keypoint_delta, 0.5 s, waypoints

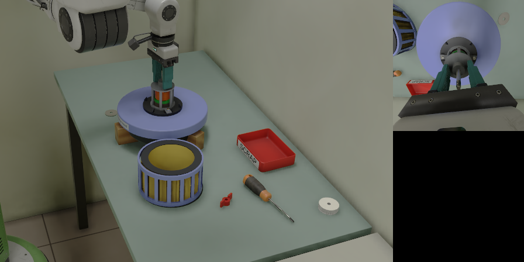R -73 811 1532, 0 100 0, -56 0 83, 42. Base. Camera 998, 2 54 84, 100 -3 0

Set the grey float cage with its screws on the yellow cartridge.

R500499500487501519513501481 B500500500
